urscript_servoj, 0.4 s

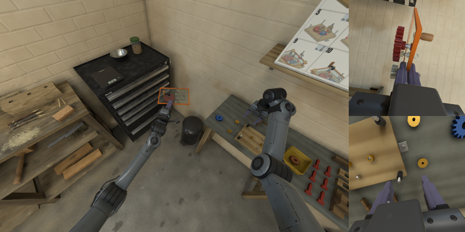R joints 50 16 26 53 -39 -107 -120, 623 -480 91, 0 0 -100, 77 63 0, 59. L joints 27 4 -36 70 13 -5 108, 735 24 114, 95 -30 0, 0 0 100, 6. Torso joints 666. Base. Head 0 56. Camera 231 0 707, 56 0 -83, 0 -100 0
servoj([0.8687, 0.2726, 0.4570, 0.9201, -0.6774, -1.8669, -2.0993]) # right
rq_move(96) # right
servoj([0.4737, 0.0705, -0.6249, 1.2146, 0.2274, -0.0810, 1.8848]) # left
rq_move(239) # left
set_torso([0.666])
set_base([0.000, 0.000, 0.0000])
set_head([-0.0015, 0.9780])

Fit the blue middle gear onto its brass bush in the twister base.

servoj([0.8688, 0.2336, 0.4131, 0.9366, -0.6255, -1.8683, -2.0101]) # right
rq_move(82) # right
servoj([0.4734, 0.0690, -0.6250, 1.2086, 0.2317, -0.0635, 1.8849]) # left
rq_move(255) # left
set_base([0.000, 0.000, 0.0001])
